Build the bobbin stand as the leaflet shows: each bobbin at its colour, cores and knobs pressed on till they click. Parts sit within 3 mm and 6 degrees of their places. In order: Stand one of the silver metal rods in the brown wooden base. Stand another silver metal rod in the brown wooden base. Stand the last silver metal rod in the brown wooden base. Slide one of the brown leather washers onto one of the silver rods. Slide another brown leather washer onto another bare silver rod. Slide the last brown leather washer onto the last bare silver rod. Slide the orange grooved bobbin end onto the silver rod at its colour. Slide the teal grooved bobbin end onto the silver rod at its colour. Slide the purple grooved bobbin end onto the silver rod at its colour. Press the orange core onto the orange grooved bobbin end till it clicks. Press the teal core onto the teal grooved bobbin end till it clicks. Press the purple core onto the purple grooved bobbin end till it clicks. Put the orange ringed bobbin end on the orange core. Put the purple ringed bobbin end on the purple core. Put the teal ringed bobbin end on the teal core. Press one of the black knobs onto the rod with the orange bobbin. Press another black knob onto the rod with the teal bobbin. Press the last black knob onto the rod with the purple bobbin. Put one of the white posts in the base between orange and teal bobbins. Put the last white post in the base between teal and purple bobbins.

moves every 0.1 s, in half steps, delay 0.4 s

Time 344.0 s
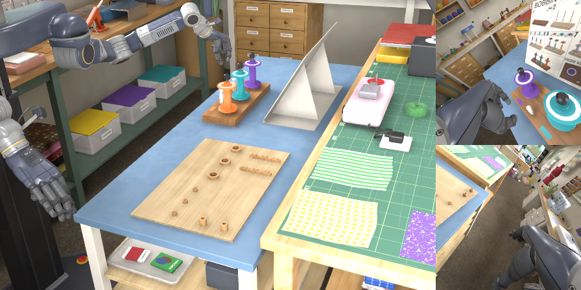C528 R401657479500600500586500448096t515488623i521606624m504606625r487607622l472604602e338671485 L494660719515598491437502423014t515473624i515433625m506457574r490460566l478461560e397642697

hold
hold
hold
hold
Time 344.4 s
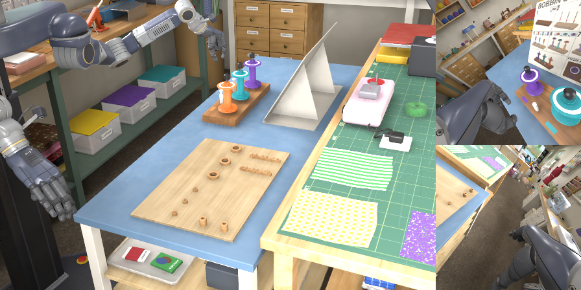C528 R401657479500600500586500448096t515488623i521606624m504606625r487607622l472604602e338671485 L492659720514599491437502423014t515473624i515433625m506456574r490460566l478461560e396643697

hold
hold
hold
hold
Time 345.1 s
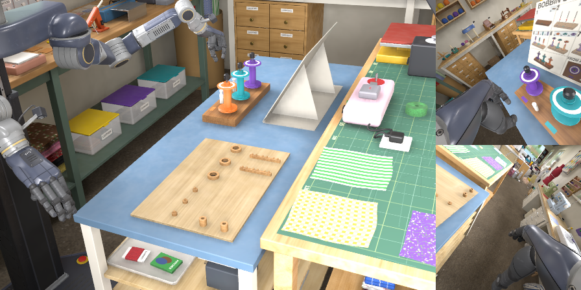C528 R401657479500600500586500448096t515488623i521606624m504606625r487607622l472604602e338671485 L492659720514599491437502423014t515473624i515433625m506456574r490460566l478461560e397643697

done
